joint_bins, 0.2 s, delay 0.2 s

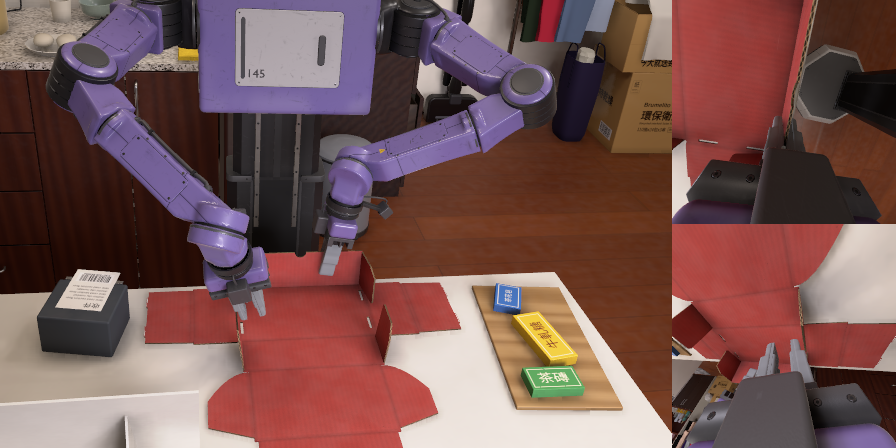R joints 89 24 64 74 -35 -80 60, 504 -77 101, -31 25 -92, -1 -97 -26, 20. L joints 82 39 58 127 -103 -65 26, 304 74 46, 1 -17 -98, -100 -3 -1, 7. Torso joints 816. Base. Camera 1526 -122 873, -85 15 -51, 13 99 7

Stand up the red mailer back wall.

136 130 128 134 133 123 133 54 138 131 131 136 139 123 129 0 113 128 128 128
